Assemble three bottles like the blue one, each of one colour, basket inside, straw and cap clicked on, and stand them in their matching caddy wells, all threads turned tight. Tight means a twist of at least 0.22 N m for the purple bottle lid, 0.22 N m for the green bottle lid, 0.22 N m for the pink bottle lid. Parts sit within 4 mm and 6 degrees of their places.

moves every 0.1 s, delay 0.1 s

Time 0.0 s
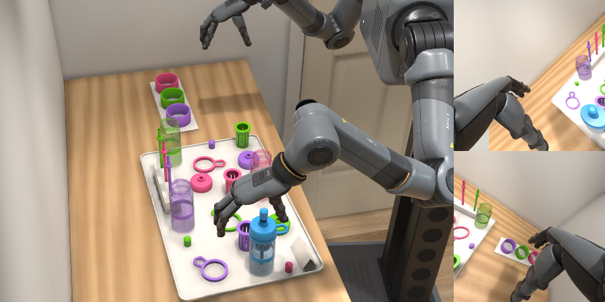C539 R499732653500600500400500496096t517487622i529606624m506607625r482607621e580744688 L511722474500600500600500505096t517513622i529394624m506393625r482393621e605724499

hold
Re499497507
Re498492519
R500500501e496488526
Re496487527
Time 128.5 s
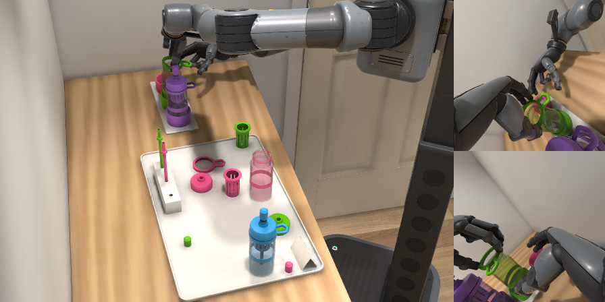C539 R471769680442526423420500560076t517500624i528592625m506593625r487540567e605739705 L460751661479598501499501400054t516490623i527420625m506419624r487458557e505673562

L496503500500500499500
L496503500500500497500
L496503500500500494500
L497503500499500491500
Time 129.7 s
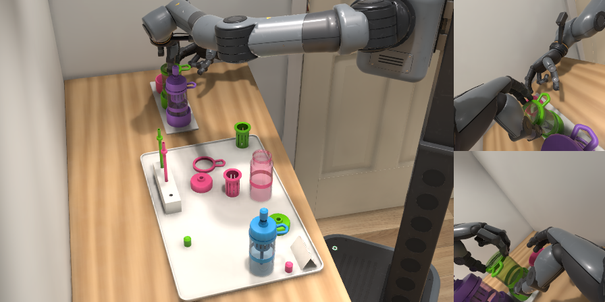C539 R471769680442526423420500560076t517500624i528592625m506593625r487540567e605739705 L458757661500600500499500400054t516490623i527420625m506419624r487458557e505682569

L500504500
hold
hold
Lt500493500m500503500r500499500
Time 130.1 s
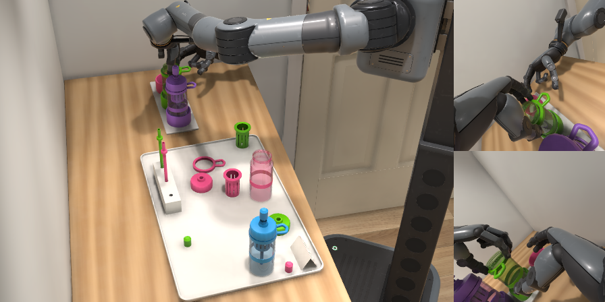C539 R471769680442526423420500560076t517500624i528592625m506593625r487540567e605739705 L458758661500600500499500400054t516490623i527420625m506419624r487458557e505683569

Lt500498500i500501500m500501500
Lt500501500i500499500m500499500r500501500
Lt500501500i500498500m500499500r500501500
Lt500502500i500498500m500498500
Lt500502500i500497500m500497500
Lt500505500i501493500m500495500r500500502
Lt500503500r500501505
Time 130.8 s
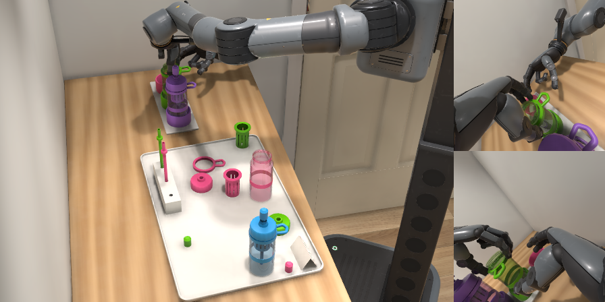C539 R471769680442526423420500560076t517500624i528592625m506593625r487540567e605739705 L458759661500600500499500400060t516493623i527417625m506415624r487458557e505683569

Lt501501500r500501507
Lr500501506
L500498500r500500505
L500490500
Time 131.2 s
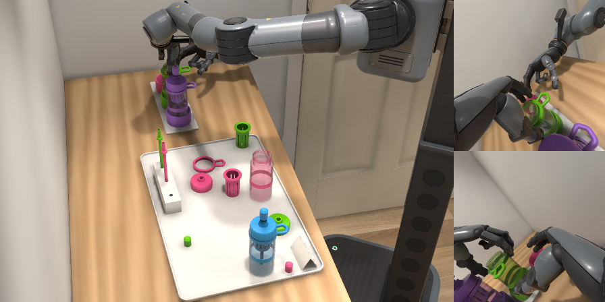C539 R471769680442526423420500560076t517500624i528592625m506593625r487540567e605739705 L458759661500600500499500400067t517495623i527412625m506412624r487460564e505683569

L500480500r500500502
L500473499e498483495
L502469498t500496500i500502500m500503500r500500501
L506463495500502500500t500495500i500504500m500505500
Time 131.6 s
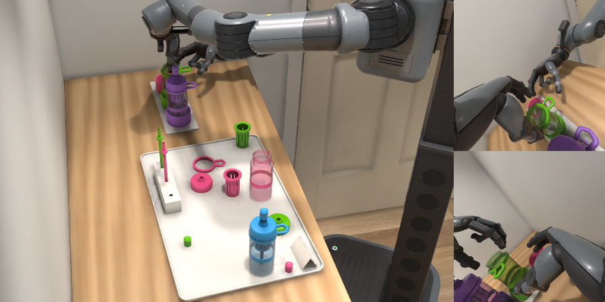C539 R471769680442526423420500560076t517500624i528592625m506593625r487540567e605739705 L458750661500600500499500400066t517495623i527412625m506412624r487460566e505679568

L512462489500503500500
L522472479500505499500t500498500i500499500m500501500
L531485470500507499500t500494500i500501500m500502500r500500499e506485463
L537502464500509500500t500499500i500502500m500501500r500501500e509490460
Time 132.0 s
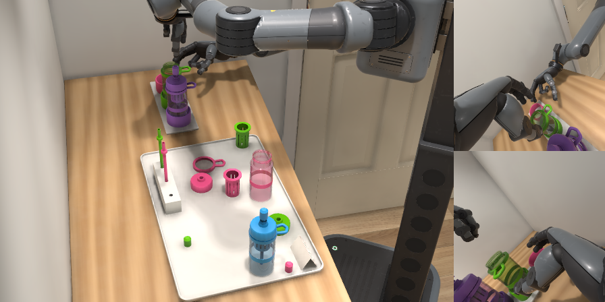C539 R471769681442526423420500560076t517500624i528592625m506593625r487540567e605739705 L465736655500600501494501400058t517490623i527414625m506416624r487459567e505671558

L539513462500509500500t500497500i500502500m500502500e512496459
L539522463499509499500t500502500i500502500m500499500r500500501e513501463
L538525464499509499500m500499500e513503468
L537529465500509499500m500499500e513504472
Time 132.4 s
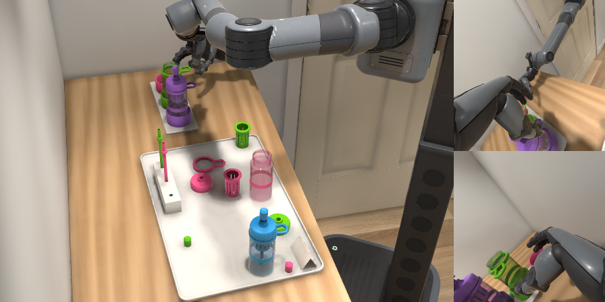C539 R471769680442526423420500560076t517500624i528592625m506593625r487540567e605739705 L482742639499600500481500402055t517488623i527417625m506417624r487460567e510668541

L536531466500509499500
L535532467499508500500
L534533468499508500500
L532532470500508500500
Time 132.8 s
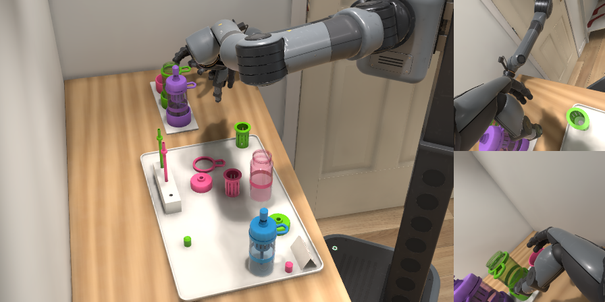C539 R471769680442526423420500560076t517500624i528592625m506593625r487540567e605739705 L497756624499600500468499405056t517489623i527417625m506417624r487460567e516670529

L529529473500507499500
L522523479500505499500e507502491
L515516486500503500500
L507508494
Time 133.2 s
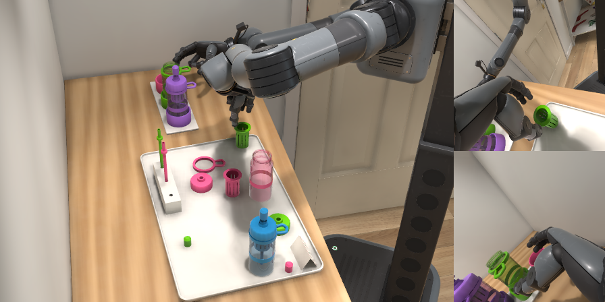C539 R471769680442526423420500560076t517500624i528592625m506593625r487540567e605739705 L508767614500600500460500408056t517489623i527417625m506417624r487460567e521672523

hold
L500500500
hold
L500501500
L500508500
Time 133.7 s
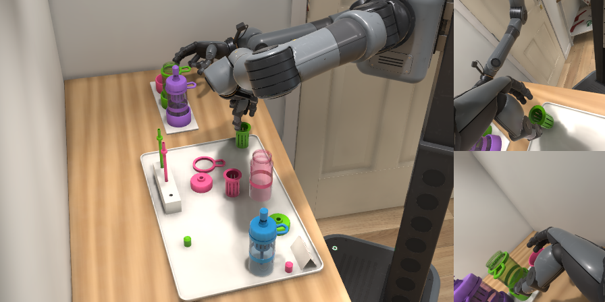C539 R471769680442526423420500560076t517500624i528592625m506593625r487540567e605739705 L509768613499600500459500409056t517489623i527417625m506417624r487460567e522672522

L500517500499500500500
L500520500
L500518500
L500511500
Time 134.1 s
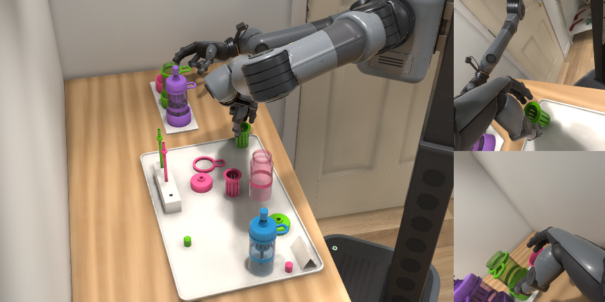C539 R471769680442526423420500560076t517500624i528592625m506593625r487540567e605739705 L509775613499600499459499409056t517489623i527417625m506417624r487460567e520676524

hold
hold
Lt500497500i500502500m500503500
Lt500495500i500504500m500505500
L500500500t500495500i500504500
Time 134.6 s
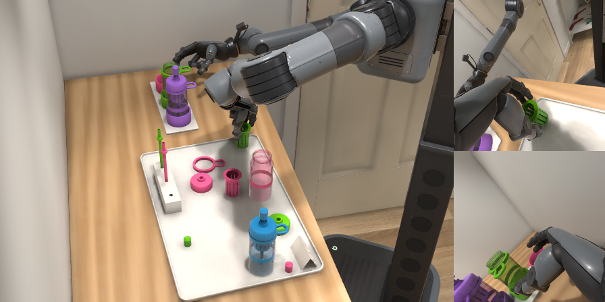C539 R471769680442526423420500560076t517500624i528592625m506593625r487540567e605739705 L509777613499600499459499409055t517489623i527417625m506417624r487460567e520677524

Lt500495500i500505500m500505500
Lt500496500i500505500m500505500
Lt500496500i499505500m500505500
Lt500497500i499506500m500505500
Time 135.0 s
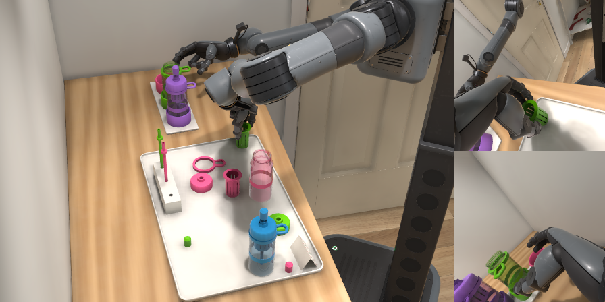C539 R471769680442526423420500560076t517500624i528592625m506593625r487540567e605739705 L509777613499600499459499409043t517483623i526423625m506423624r487460567e520677524

Lt500497500i499506500m500505500
Lt500497500i499506500m500505500
Lt500496500i499506500m500505500
Lt500501500i500501500m500505500
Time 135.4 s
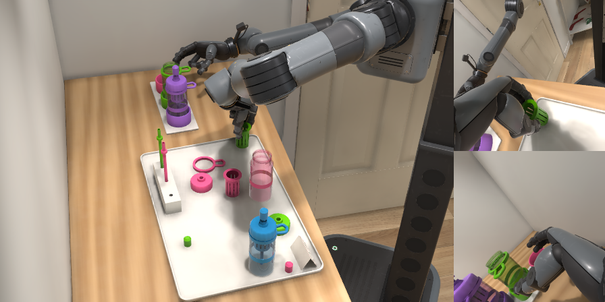C539 R471769680442526423420500560076t517500624i528592625m506593625r487540567e605739705 L509777613499600499459499409034t517480623i526430625m506429625r487460567e520677524

Lt500497499i500502499m500501499r500500499
Lt500495499i500503499r500500497
Lt500493499i500504499m500501499
Lr500500497
